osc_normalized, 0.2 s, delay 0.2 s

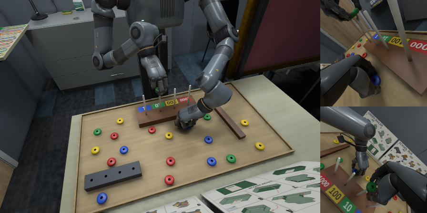R 456 -89 183, -1 -1 -100, 99 16 -2, 28, tips 16 23 124, 25 68 125, 6 68 124, -14 43 56. L 556 3 22, 0 1 -100, 22 97 1, 29, tips 17 -23 124, 25 -68 125, 6 -67 125, -14 -42 57. Base. Camera 979 -208 631, -68 15 -72, 26 96 -4

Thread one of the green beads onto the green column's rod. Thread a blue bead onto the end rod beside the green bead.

[0.005, 0.004, -0.195, 0.000, 0.000, 0.000, 0.72, 0.000, 0.000, 0.000, 0.000, 0.000, 0.000, 0.000, 0.000, 0.000, 0.000, 0.000, 0.000, 0.000, 0.000, 0.000, 0.000, 0.000, 0.000, 0.71, 0.000, 0.000, 0.000, 0.000, 0.000, 0.000, 0.000, 0.000, 0.000, 0.000, 0.000, 0.000, 0.000, 0.000, 0.000]
